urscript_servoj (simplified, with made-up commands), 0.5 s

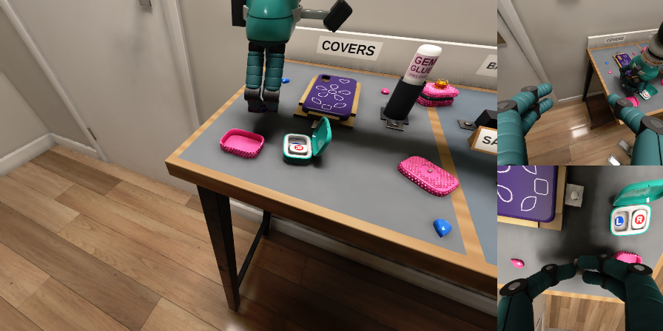R joints 75 34 -62 87 -106 93 82, 479 -64 29, 0 0 -100, -95 30 1, 4, tips 0 -13 130, 12 5 129, -12 10 131. L joints 54 75 -28 114 -90 57 -88, 518 195 249, 52 -56 -64, -73 -68 1, 75, tips 0 46 146, 12 -45 147, -12 -45 147. Torso joints 484. Base. Head -6 45. Camera 189 -8 192, 71 -7 -70, -10 -99 0
right: servoj([1.3097, 0.5861, -1.0748, 1.5141, -1.8521, 1.6309, 1.4342])
right: rq_move(248)
right: set_thumb([0.000, -0.013, 0.130])
right: set_index([0.012, 0.005, 0.129])
right: set_middle([-0.012, 0.010, 0.131])
left: servoj([0.9499, 1.3085, -0.4827, 1.9882, -1.5740, 0.9939, -1.5362])
left: rq_move(104)
left: set_thumb([0.000, 0.046, 0.146])
left: set_index([0.012, -0.045, 0.147])
left: set_middle([-0.012, -0.045, 0.147])
set_torso([0.484])
set_base([0.000, 0.000, 0.0000])
set_head([-0.1008, 0.7806])

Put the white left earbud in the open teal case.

right: servoj([1.3009, 0.5672, -1.0912, 1.4794, -1.8768, 1.6028, 1.4189])
right: rq_move(255)
right: set_thumb([0.000, -0.010, 0.128])
right: set_index([0.012, 0.006, 0.129])
right: set_middle([-0.012, 0.004, 0.128])
left: servoj([0.9492, 1.3085, -0.4822, 1.9878, -1.5732, 0.9935, -1.5373])
left: rq_move(103)
left: set_index([0.012, -0.046, 0.147])
left: set_middle([-0.012, -0.046, 0.147])
set_base([0.000, 0.000, 0.0002])
set_head([-0.0990, 0.7800])
